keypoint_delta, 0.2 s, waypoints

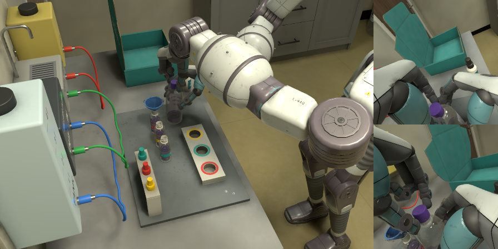R -50 801 1004, -66 55 -51, -62 -2 78, 46, tips 21 23 153, 30 90 155, 6 89 155. L -53 734 1000, 1 100 0, 59 0 -80, 17, tips 21 -32 153, 23 -84 155, 9 -53 90. Base. Camera 901, -1 67 74, 100 2 0

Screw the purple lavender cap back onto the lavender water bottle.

R505500492477500524504500505t502531492i500480495m500491498 L500499500504500513492500486t500500500i500500500m500499502 B500500500
